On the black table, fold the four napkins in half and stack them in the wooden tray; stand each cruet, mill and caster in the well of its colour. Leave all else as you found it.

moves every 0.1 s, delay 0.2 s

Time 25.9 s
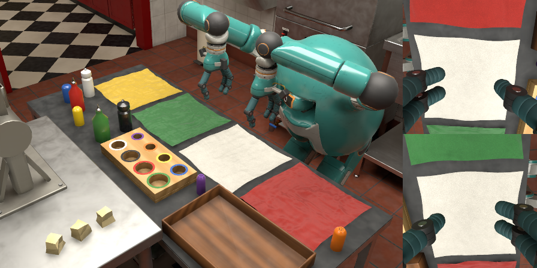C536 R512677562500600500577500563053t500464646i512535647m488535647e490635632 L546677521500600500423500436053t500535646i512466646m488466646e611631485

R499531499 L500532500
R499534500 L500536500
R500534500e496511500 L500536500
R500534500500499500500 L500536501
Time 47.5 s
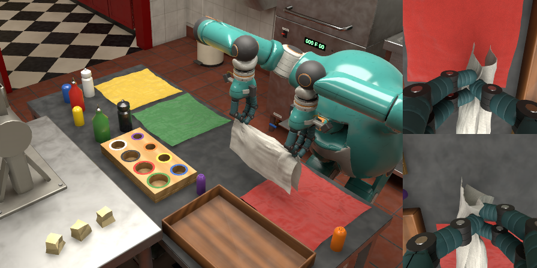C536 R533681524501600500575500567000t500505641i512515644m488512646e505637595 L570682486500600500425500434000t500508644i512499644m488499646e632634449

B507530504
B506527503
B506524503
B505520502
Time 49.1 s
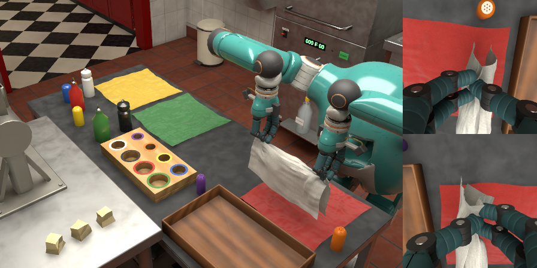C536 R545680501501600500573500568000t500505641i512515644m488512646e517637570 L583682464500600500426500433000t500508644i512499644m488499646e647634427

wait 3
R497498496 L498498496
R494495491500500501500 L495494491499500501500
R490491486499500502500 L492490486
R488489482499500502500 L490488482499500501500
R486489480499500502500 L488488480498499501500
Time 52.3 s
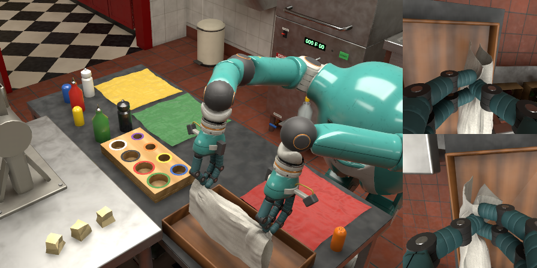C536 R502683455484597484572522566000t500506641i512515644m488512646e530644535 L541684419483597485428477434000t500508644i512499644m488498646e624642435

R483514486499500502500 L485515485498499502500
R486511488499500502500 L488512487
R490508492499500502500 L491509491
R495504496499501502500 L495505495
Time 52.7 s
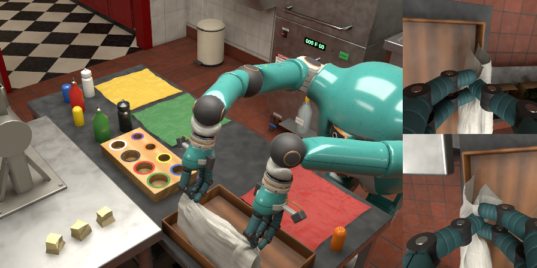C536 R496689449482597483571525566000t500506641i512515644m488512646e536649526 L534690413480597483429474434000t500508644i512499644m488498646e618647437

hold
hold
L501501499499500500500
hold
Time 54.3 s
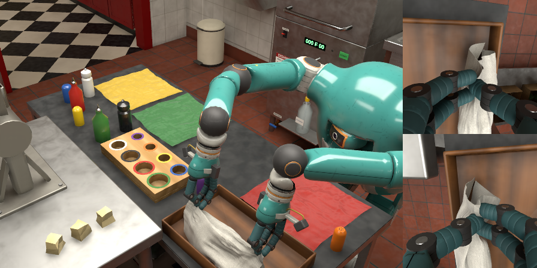C536 R500698453482597483571525566000t500506641i512515644m488512646e526652535 L539699417481597483429475435000t500508644i512499644m488498646e624649432

R509512509 L510511507
R509511509501500499500 L509511507501500499500
R508511509501500499500 L509511507502499499500
R508511508501501498500 L509512507
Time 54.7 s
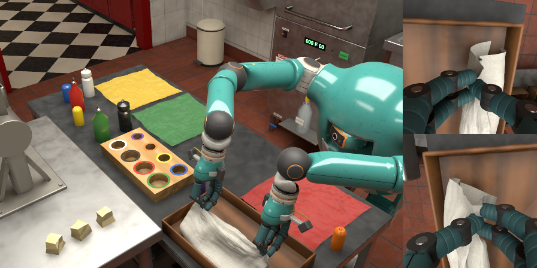C536 R504703456483597484571523566000t500506641i512515644m488512646e524652539 L542704421483597484428477434000t500508644i512499644m488498646e627651429

R508512508 L509512507501500498500e505500497
R509511509501500499500 L509512507
R509511509 L509511507
R509513509501500499500 L510512508501500499500
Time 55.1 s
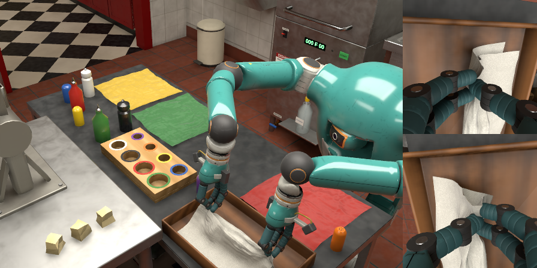C536 R507707460485598486572521566000t500506641i512515644m488512646e521653543 L546709424485598486428479434000t500508644i512499644m488498646e630652427

R508512508501500499500 L509511507
R508511509501500499500 L509512507501500499500
R509511509501500499500 L509512507
R509512509501500499500 L509512507501500499500
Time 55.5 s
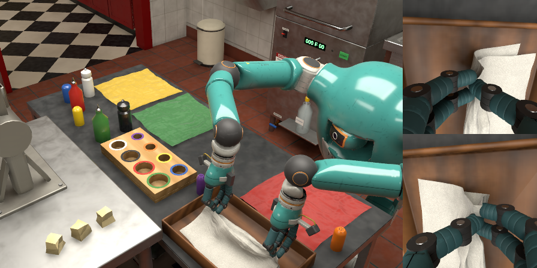C536 R511712463486598486572520567000t500506641i512515644m488512646e519654546 L550713427486598487428480434000t500508644i512499644m488498646e633653426

R508512508502500499500 L509512507
R506509507 L507510506
R505507505 L505507504
hold
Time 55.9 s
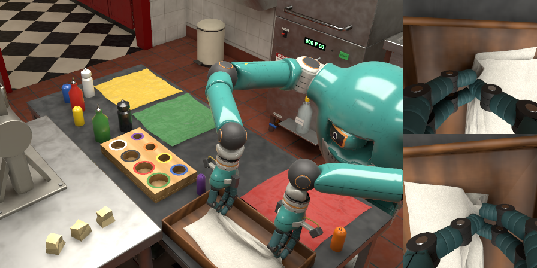C536 R515717466487598488572518567000t500506641i512515644m488512646e518656548 L553718431486598488427482434000t500508644i512499644m488498646e635654424

hold
R500500501
hold
Rt500519487m500477489 L501500500500500499500t500476485i500516491m500520488
R500500501501500499500t500507494i500492497m500486493 L501500500501500498500t500485491i500507495m500510493
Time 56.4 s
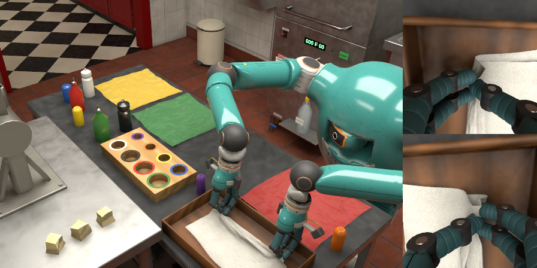C536 R516719468487598488572517567000t500506641i512515644m488512646e517657549 L555720432486598488427482434000t500508644i512499644m488498646e636655424

R501500502501500498500t500484502i500503501m500502498 L502500501t500505499i500488501m500490499
R502500502502500498500t500468504i500512502m500514500 L502500501502499498500t500519502i500476503m500478501
R502499502502500498500t500468505i500514503m500518501 L502499501t500523503i500473503m500474502
Rt500476503 L501498502502500498500m500479502
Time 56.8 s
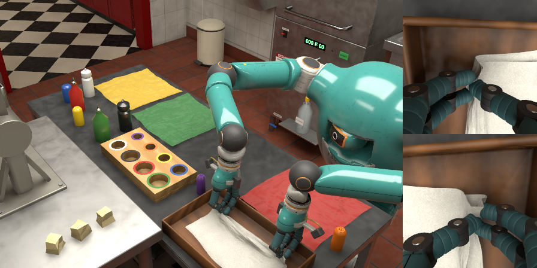C536 R516719468489599489572516567000t500500641i512515644m488511645e517657549 L555720432488599489427484433000t500509643i512495644m488495644e635655424

R502498501501500498500t500490501i500505501m500507501 L502498502t500508501
R502497501502500498500 L502498503502501498500t500502500i500492500m500493500
R502496501502500498500 L502497503m500494500
R502495501 L502495503501500498500
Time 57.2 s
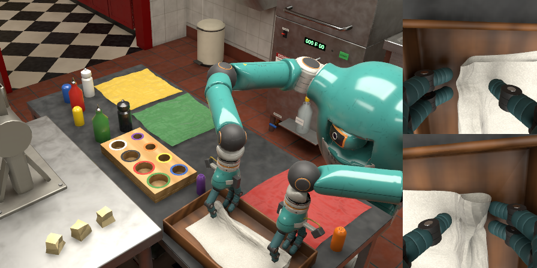C536 R517718469492599492573512567039t500471646i512528647m488528647e517657549 L556719432491599492427488432039t500529646i512473646m488474646e635655424

R502494502501500499500 L502494503502500498500
R502492502502500498500 L502492503
R502491502502500498500 L502491502501500499500i500501501
R503489502502500498500 L503488502501500498500i500503500m500501500
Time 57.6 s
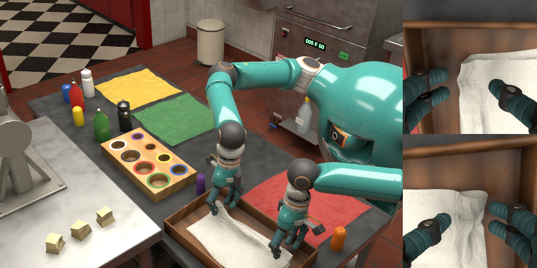C536 R518716470494600494573509568040t500471646i512528647m488528647e518656548 L557717433494600495427492432043t500529646i512469646m488470646e634654425

R503486503 L503486503502500498500i500503500m500503500
R504483503501500499500 L504484504502500498500
R504481504502500498500 L504482504502500498500
R504480504502500498500 L504480503501500498500
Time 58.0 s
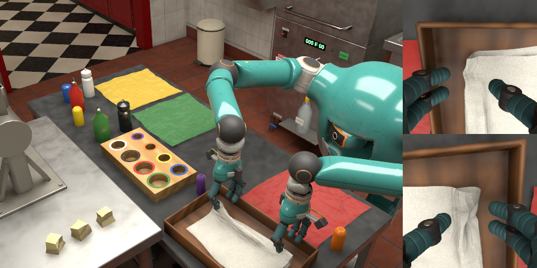C536 R519711471496600496573505568040t500471646i512528647m488528647e518654548 L558712435496600497427495432041t500529646i512471646m488470646e634652425

R504480503502500498500 L504480503501500498500
R503482503 L503482503502500498500
R502486502501500499500 L503486503
R501493502501500499500 L502492502501500499500
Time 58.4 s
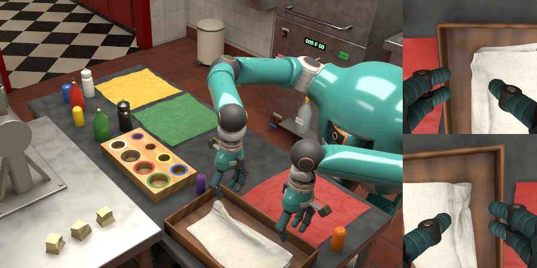C536 R521702472499600499573501568040t500471646i512528647m488528647e519650548 L560703436499600499427498432041t500529646i512472646m488472646e635649426

hold
R500500500
hold
Rt500501500i500499500m500499500 Lt500499500
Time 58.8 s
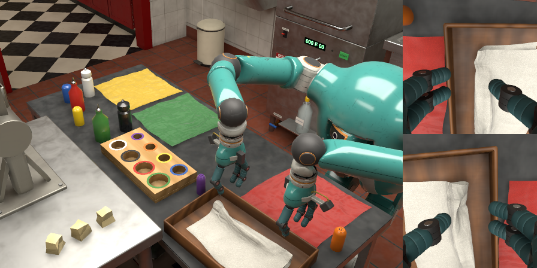C536 R521699473500600500573500568040t500471646i512528647m488528647e520649548 L560700437500600500427500432041t500529646i512472646m488472646e635647426

R499500498 L499500498t500496499i500503500m500503500
R497500497501500499500t500504500i500496500m500496500 L497500497t500496500
R495500496t500506499i500495499m500495499 L496501496501500499500t500494498i500504499m500504499
R494501495501500499500t500503500i500497500m500497500 L496502495501500498500t500487497i500510498m500510498
R493502494501500499500t500505499i500496499m500496499 L496502495501500498500t500499500i500501500m500501500
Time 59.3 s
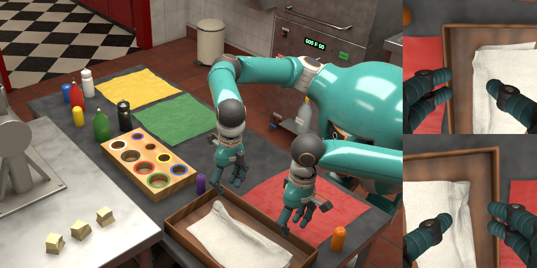C536 R520699472501600501573499568036t500473646i512526647m488526647e520649547 L560700436500600500427500432035t500526645i512474646m488474646e634648427

R493502494501500499500t500512496i500491497m500490497 L496502495501500499500t500493498i500506499m500506499
R494501494501500499500t500504500i500496500m500496500 L495502495501500499500t500502502i500500501m500500501
R494501495501500499500t500506498i500495499m500495499 L496502496501500499500t500497500i500502500m500502500
R494502496502500499500t500498502i500501502m500501502 L496503496501500499500t500490497i500508498m500508498
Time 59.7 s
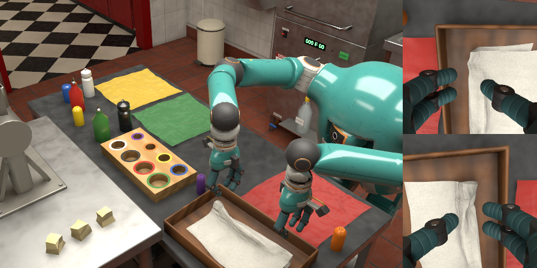C536 R518700470503600502573497568020t500482643i512519645m488519645e522650543 L558701434502600502427503432023t500519644i512479645m488479645e631649428

R494503496502500499500t500501501i500498501m500497501 L496503495501500499500t500497501i500503501m500503501
R495503495501500499500t500501502i500498501 L496503496501500499500t500499502i500502501m500502501
R495503495501500499500t500503501i500496500m500496500 L497504496501500499500t500501503i500501502m500501502
R495503496501500499500t500504500i500495500m500495500 L497504496501500498500t500499501i500504501m500504501
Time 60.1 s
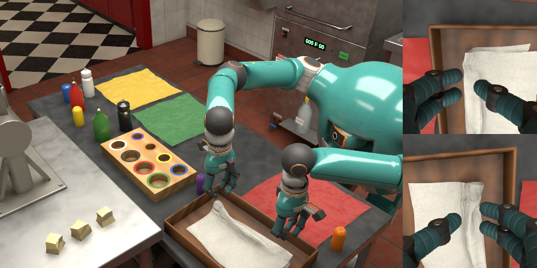C536 R515701468504600505573494568018t500483645i512518646m488517646e524651539 L556702432504600504427506432013t500514644i512484646m488484645e629650429

R496503496501500499500t500505500m500495500 L497504497501500498500t500495500i500505500
R496503496501500499500t500505500i500496500m500495500 L496504497501500499500t500496500i500506500m500505500
R496504496501500498500t500504500i500495500m500495500 L497505497501500499500t500495498i500504498m500504498
R496505497t500504500m500495500 L498506497501500499500t500486494i500511496m500512496
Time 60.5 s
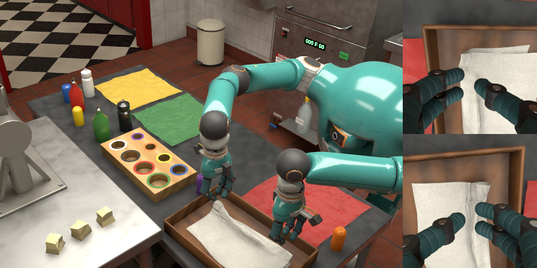C536 R513702466506600506573491568008t500487645i512513646m488512647e526652535 L555704431507600506427509432009t500512645i512487647m488486647e626651430

R497506497501500499500t500504500i500495500m500495500 L498507498501500499500t500496500i500505500m500505500
R497508497502500499500t500504500i500495500m500495500 L497508498501500498500i500502501
R497510497502500499500t500503500i500495500 L498510497502500498500t500501503i500501502m500501502
R497513497501500498500t500505498i500496498m500496498 L498512498502500498500t500497499i500503499m500503499
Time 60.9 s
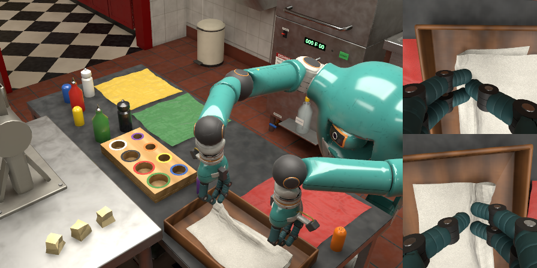C536 R512705465509599508573488567000t500492645i512508647m488507647e529654532 L554707430508599508427511433000t500505643i512494645m488493646e624653431

R497516497501500498500t500514493i500489495m500489495 L498514498t500485492i500512494m500513494
R497518498501500499500t500523486i500483491m500481490 L497516498501500498500t500475484i500520489m500521489
R498517498502500499500t500518490i500487494m500486493 L498517498502500498500i500520490
R498514498t500510495i500493497m500491496 L498514500t500484490i500514493m500513493
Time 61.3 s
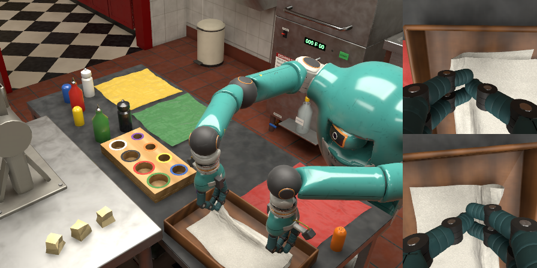C536 R511711464511599510572485567000t500497644i512504645m488503646e531658528 L553712429511599510427515433000t500503643i512496645m488496645e621656432

R499511498501500499500t500502499i500499500m500498499 L499510499501500500500t500491495i500507497m500507496
R499506500t500498501i500502501m500501501 L500505500t500498498i500502499m500502499
R500502500t500499500 Lt500503501i500498501m500498501
Lt500503501i500498501
